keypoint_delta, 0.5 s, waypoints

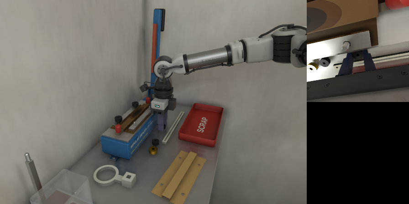R 34 406 650, 0 100 0, 38 0 93, 24. Base. Camera 428, 0 43 90, 100 0 0

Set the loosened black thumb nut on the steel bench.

R501507500494501487506501514 B500500500
